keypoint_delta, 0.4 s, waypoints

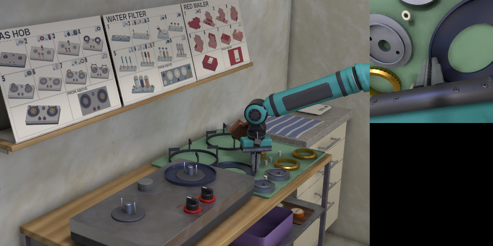R 264 811 1904, 0 100 0, -99 0 -15, 5. Camera 831, 0 31 95, 100 0 0

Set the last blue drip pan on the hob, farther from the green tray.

R493433485496499499505499500
